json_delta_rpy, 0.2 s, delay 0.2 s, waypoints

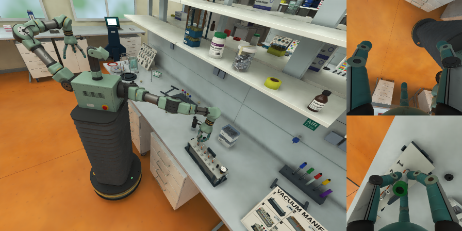R -132 -764 1054, -16 20 -97, 71 -66 -25, 13, tips 0 -14 146, 13 7 146, -13 7 146. L 319 319 1367, 0 0 -100, 0 -100 0, 142, tips 0 82 147, 71 -41 147, -71 -41 147. Base. Camera -915 -541 1903, 77 0 -64, 8 -99 11

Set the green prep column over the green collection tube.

{"right": {"position": {"x": 0.2, "y": 0.2, "z": -0.4}, "rotation": {"roll": 0.2, "pitch": -0.5, "yaw": 0.8}, "grip": 0.15, "thumb": {"thumb_x": 0.0, "thumb_y": -4.7, "thumb_z": 0.3}, "index": {"index_x": 4.3, "index_y": 2.5, "index_z": 0.6}, "middle": {"middle_x": -3.9, "middle_y": 2.5, "middle_z": 0.4}}, "left": {"position": {"x": 0.7, "y": -0.4, "z": -0.3}, "rotation": {"roll": -0.1, "pitch": 0.0, "yaw": 0.0}}, "base": {"forward": -0.1, "left": -0.1, "turn_left": 0.0}}
